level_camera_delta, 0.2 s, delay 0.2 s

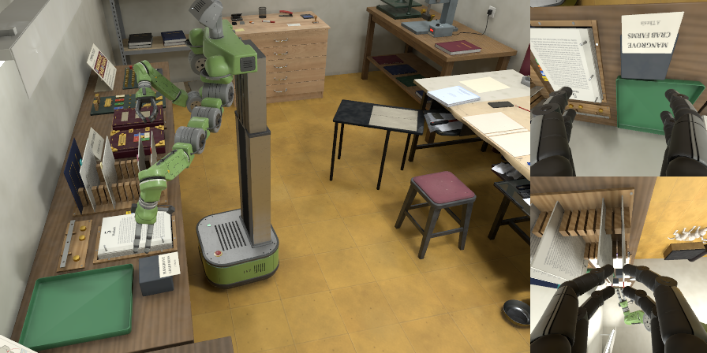R -566 946 1794, 13 67 -73, 98 1 18, 12, tips 19 -14 146, 18 14 147, -18 14 146, -18 -14 147. L -436 1008 1078, -32 94 9, 18 16 -97, 126, tips 18 74 147, 18 -74 147, -18 -74 147, -18 74 147. Base. Camera 1208, -1 58 81, 100 1 0

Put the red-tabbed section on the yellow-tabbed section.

R503558503505496500500t500500500i500500500m500500500r500500500 L499500500r500500500 B500500500
